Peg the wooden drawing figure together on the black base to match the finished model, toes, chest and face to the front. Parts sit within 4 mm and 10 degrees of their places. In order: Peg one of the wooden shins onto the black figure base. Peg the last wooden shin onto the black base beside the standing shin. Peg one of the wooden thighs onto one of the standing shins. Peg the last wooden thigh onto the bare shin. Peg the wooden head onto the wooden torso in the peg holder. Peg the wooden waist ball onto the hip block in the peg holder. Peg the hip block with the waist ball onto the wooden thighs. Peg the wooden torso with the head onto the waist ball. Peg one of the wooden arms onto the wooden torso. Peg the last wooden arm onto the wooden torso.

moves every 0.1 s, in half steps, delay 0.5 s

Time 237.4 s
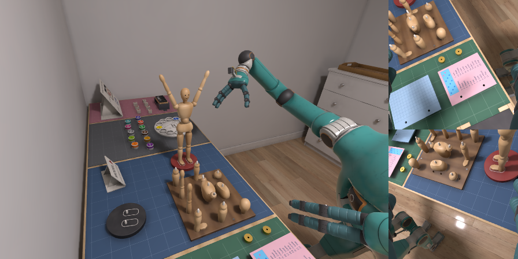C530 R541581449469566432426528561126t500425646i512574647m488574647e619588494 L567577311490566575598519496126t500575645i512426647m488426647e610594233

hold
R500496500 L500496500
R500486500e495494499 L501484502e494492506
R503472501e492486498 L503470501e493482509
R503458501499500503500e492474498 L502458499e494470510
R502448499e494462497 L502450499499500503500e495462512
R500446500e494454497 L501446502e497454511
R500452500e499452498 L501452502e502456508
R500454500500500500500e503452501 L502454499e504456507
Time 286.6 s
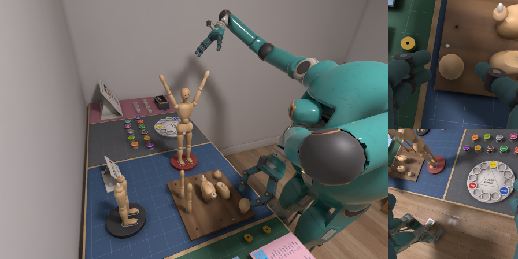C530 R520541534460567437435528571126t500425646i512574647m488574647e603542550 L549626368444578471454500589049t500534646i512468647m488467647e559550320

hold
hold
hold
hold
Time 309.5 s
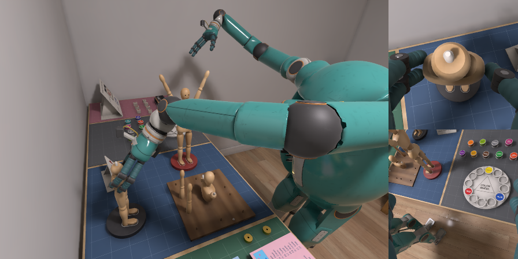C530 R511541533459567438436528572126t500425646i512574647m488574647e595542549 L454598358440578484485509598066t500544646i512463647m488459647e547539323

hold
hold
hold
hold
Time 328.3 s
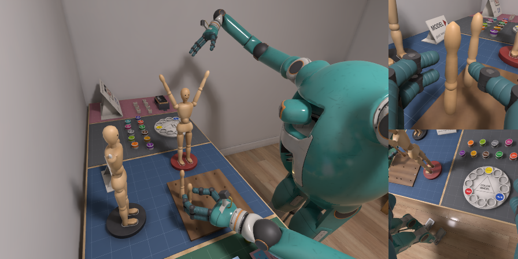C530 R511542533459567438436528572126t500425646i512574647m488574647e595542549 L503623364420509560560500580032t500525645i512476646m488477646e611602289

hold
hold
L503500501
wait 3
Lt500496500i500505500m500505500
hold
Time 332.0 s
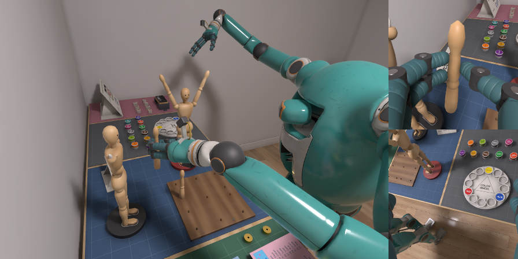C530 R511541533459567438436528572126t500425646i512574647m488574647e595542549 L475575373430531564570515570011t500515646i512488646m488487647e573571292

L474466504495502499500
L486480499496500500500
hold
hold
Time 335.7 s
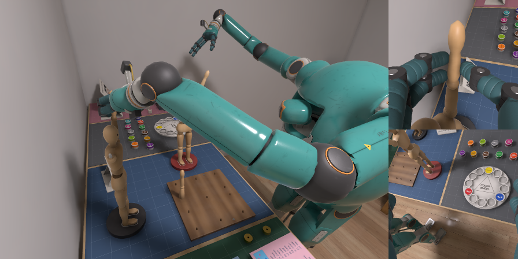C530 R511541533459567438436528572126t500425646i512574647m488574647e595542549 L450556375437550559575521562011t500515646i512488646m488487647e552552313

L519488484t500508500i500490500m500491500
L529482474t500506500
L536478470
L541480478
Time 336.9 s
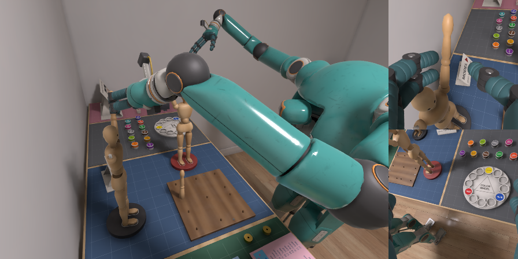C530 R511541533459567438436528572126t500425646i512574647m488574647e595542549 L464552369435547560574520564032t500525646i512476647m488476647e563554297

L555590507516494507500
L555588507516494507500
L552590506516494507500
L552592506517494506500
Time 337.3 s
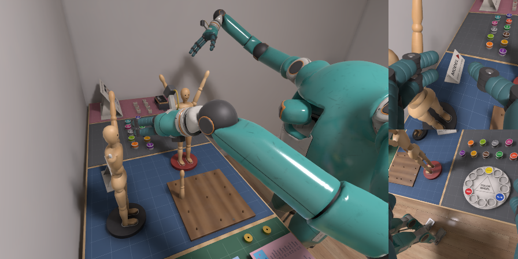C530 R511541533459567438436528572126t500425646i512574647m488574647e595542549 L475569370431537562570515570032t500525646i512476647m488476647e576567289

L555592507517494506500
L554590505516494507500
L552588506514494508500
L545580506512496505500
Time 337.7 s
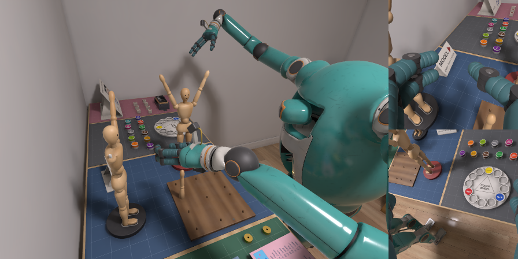C530 R511541533459567438436528572126t500425646i512574647m488574647e595542549 L487588371426526562566510574032t500525646i512476647m488476647e589584287

L535566505509498504500
L523546503
L513528502503498501500
L504512500
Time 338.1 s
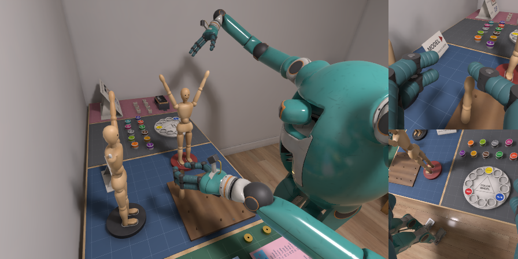C530 R511541533459567438436528572126t500425646i512574647m488574647e595542549 L499607372422515561562503578032t500525646i512476647m488476647e607604292

hold
L500500500
hold
L498502501
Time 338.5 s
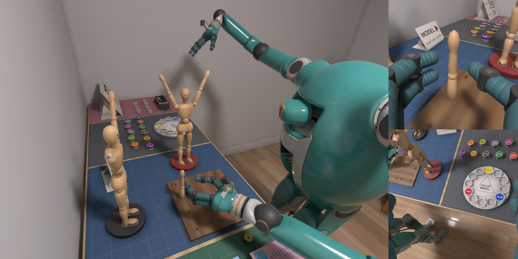C530 R511541533459567438436528572126t500425646i512574647m488574647e595542549 L505619373421509560561500580032t500525646i512476647m488476647e614609296

L488504507
L477506516
L466508525
L462510527
L468510524
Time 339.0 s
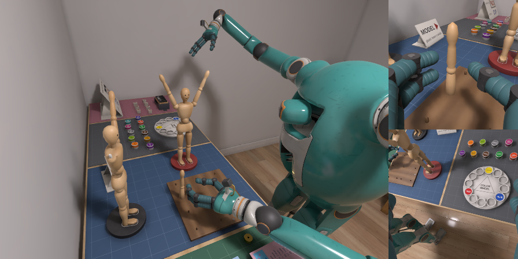C530 R511541533459567438436528572126t500425646i512574647m488574647e595542549 L506620373420509560560500580032t500525646i512476647m488476647e615610296

L476508519
L487504510
hold
hold
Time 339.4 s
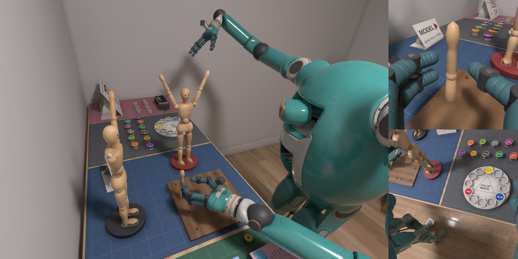C530 R511541533459567438436528572126t500425646i512574647m488574647e595542549 L499621377420509560560500580032t500525646i512476647m488476647e608612300

hold
hold
Lt500495500i500504500m500505500
Lt500494500i500505500m500506500
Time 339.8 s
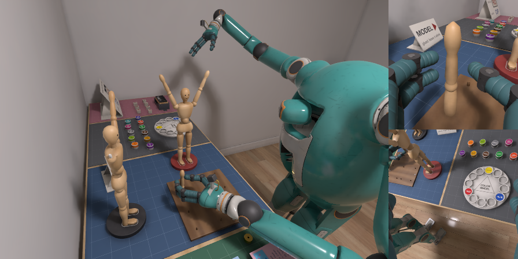C530 R511541533459567438436528572126t500425646i512574647m488574647e595542549 L496623380420509560560500580032t500525646i512476647m488476647e605613303

Lm500506500
Lt500494500i500505500m500506500
Lt500494500i500505500m500506500
Lt500494500i500505500m500506500
Lt500494500i500505500m500506500
Lt500499500i500505500m500502499
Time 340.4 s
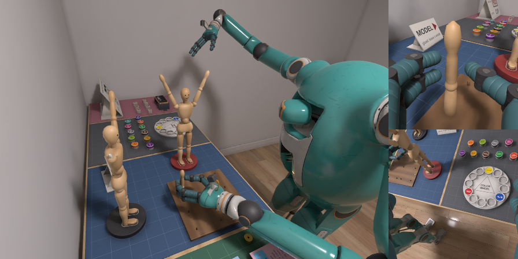C530 R511541533459567438436528572126t500425646i512574647m488574647e595542549 L496623380420509560560500580022t500520646i512480647m488481647e605613303

Li500505500
Lt500498499i500501500m500503499
L500498500t500495498m500504499
L500488500
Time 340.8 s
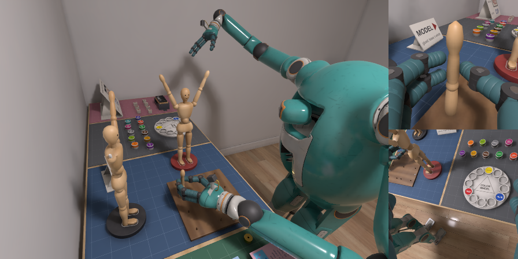C530 R511541533459567438436528572126t500425646i512574647m488574647e595542549 L496623380420509560560500580011t500514646i512486647m488486648e605613303

L499476498e500500500
L497462495503502501500i500501499e496494493
L492452486e489480481
L482442469506502503500
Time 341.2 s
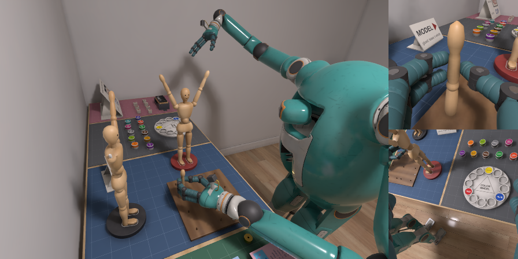C530 R511541533459567438436528572126t500425646i512574647m488574647e595542549 L496622380420509560560500580010t500514646i512487647m488486647e605613303

L474436455509504504500
L469432447512506505500
L465426441514508504500
L464424440514506504500
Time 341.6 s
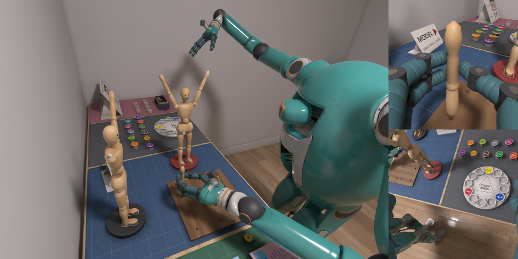C530 R511541533459567438436528572126t500425646i512574647m488574647e595542549 L495615378421508561561499579010t500514646i512487647m488486647e604611301

L462422436512506505500
L466426439512506505500
L465424437512506505500
L467426440514506504500
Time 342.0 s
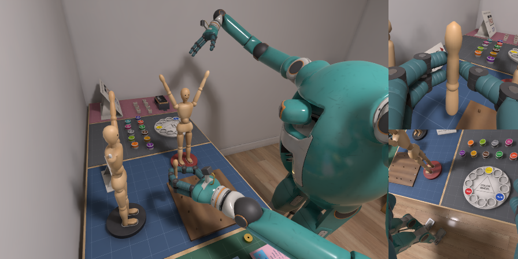C530 R511541533459567438436528572126t500425646i512574647m488574647e595542549 L489601368424501564564494576010t500514646i512487646m488486647e595591287

L465424441514506504500
L465426441514506504500
L464424440513506506500
L464426440512504505500
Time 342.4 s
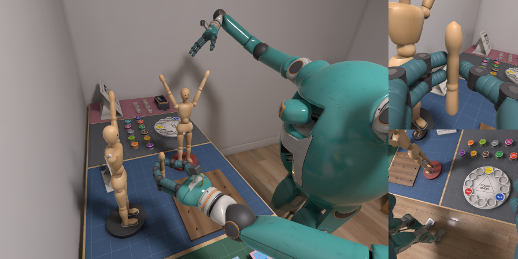C530 R511541533459567438436528572126t500425646i512574647m488574647e595542549 L481584354426492567568490573010t500514646i512487646m488486647e588566281

L463426445514504504500
L459434462512504505500
L455448478509504504500
L453464502508502502500
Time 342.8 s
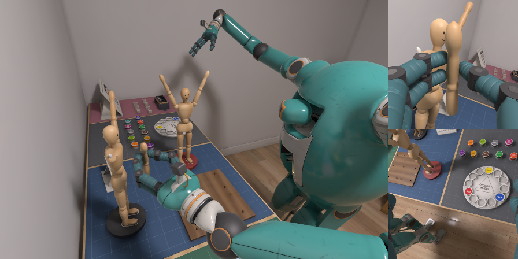C530 R511541533459567438436528572126t500425646i512574647m488574647e595542549 L474568342430483570572485568010t500514646i512487646m488486647e584555281

L455478517
L466488520503500501500
L480496517
L490500511
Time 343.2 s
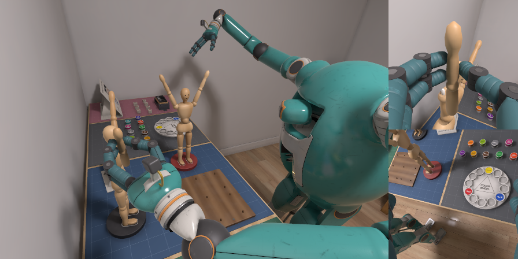C530 R511541533459567438436528572126t500425646i512574647m488574647e595542549 L465553333433475570575482564010t500514646i512487646m488486647e577552285

hold
hold
hold
L501508497499500498500
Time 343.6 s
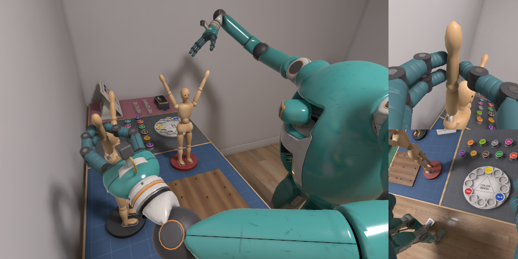C530 R511541533459567438436528572126t500425646i512574647m488574647e595542549 L458550337434473570575481563010t500514646i512487646m488486647e570552290

L501516497498502497500
L500518500
L499512505
L499510505
L499508503
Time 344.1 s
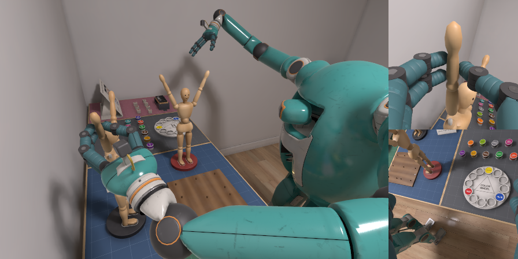C530 R511541533459567438436528572126t500425646i512574647m488574647e595542549 L457551337434474570575481563010t500514646i512487646m488486647e570552291

L499506503
hold
hold
hold
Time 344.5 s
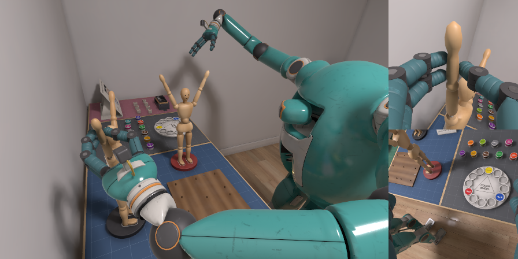C530 R511541533459567438436528572126t500425646i512574647m488574647e595542549 L457554338434475571575480563010t500514646i512487646m488486647e569553291

L502504499503500501500
L501508497505500501500
L499512498508500502500
L500510500506500503500
hold
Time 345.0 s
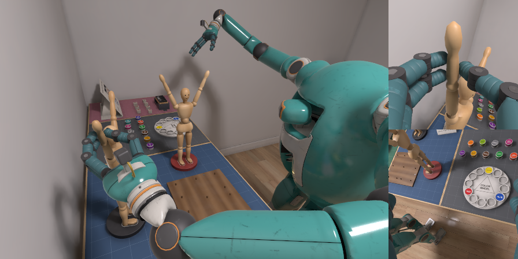C530 R511541533459567438436528572126t500425646i512574647m488574647e595542549 L457555338434475571575480563010t500514646i512487646m488486647e569554291

hold
L500500500502500499500
hold
Lt500498499m500503499
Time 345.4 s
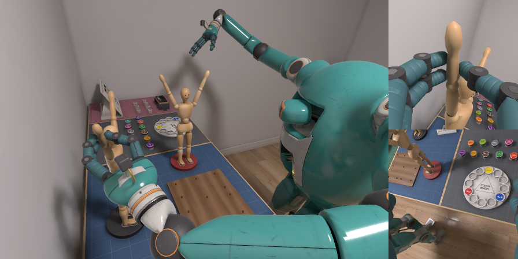C530 R511541533459567438436528572126t500425646i512574647m488574647e595542549 L457557338434471570575478562010t500514646i512487646m488486647e569557292

Lt500499500i500501500m500501500
L502498499t500501500i500499500m500499500
L502496499t500502500i500497500m500498500
L501496497t500503500i500496500m500496500
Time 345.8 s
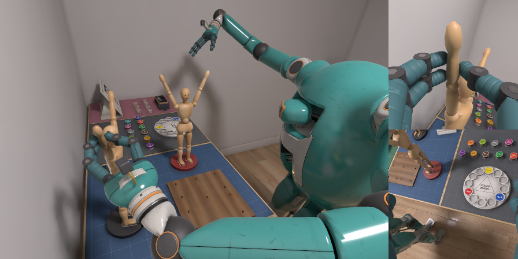C530 R511541533459567438436528572126t500425646i512574647m488574647e595542549 L457557338434470569575477562010t500514646i512487646m488486647e569557292

L507500491t500505500i500495500m500495500
L516506484t500510500i500491500m500491499
L527510475498500501500i500493500
L537512471m500495499
L547506482t500502500m500498500
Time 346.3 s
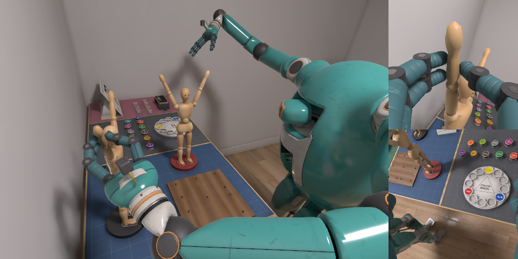C530 R511541533459567438436528572126t500425646i512574647m488574647e595542549 L458556337434470569575477562013t500515646i512485647m488485648e569557292

L555498495
L570490508
L582488512
L582488512500502500500
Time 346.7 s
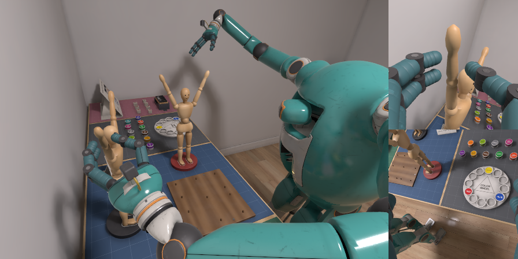C530 R511541533459567438436528572126t500425646i512574647m488574647e595542549 L462557333434470569575478562030t500524646i512477647m488477647e574557288

L574490512
L556494509
L536496506
L518496503
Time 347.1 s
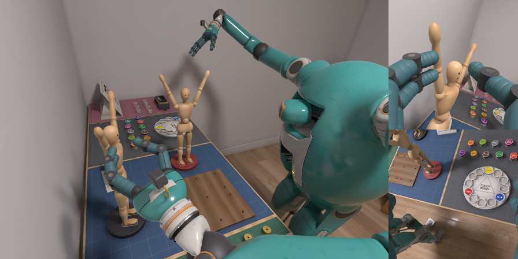C530 R511541533459567438436528572126t500425646i512574647m488574647e595542549 L475557333434470569575478562032t500525646i512476647m488476647e587553279

hold
hold
hold
hold
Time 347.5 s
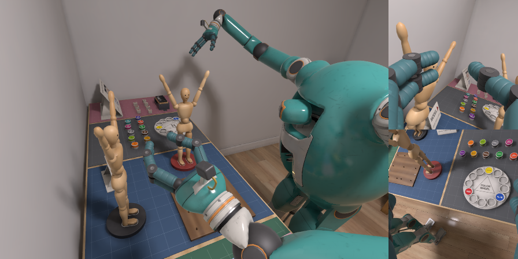C530 R511541533459567438436528572126t500425646i512574647m488574647e595542549 L489555334434470569575478562032t500525646i512476647m488476647e597549275

hold
hold
hold
hold
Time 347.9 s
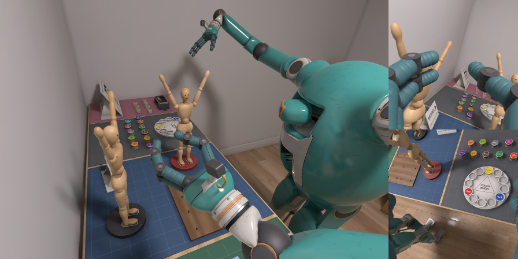C530 R511541533459567438436528572126t500425646i512574647m488574647e595542549 L491555335435470570576478562032t500525646i512476647m488476647e598548275

hold
hold
hold
hold
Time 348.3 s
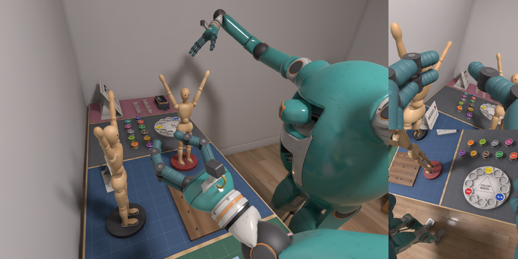C530 R511541533459567438436528572126t500425646i512574647m488574647e595542549 L491555335435470570576478562032t500525646i512476647m488476647e598548275

hold
hold
hold
hold
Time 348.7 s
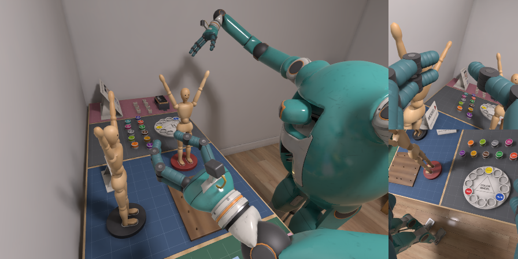C530 R511541533459567438436528572126t500425646i512574647m488574647e595542549 L491555335435470570576478562032t500525646i512476647m488476647e598548275

done
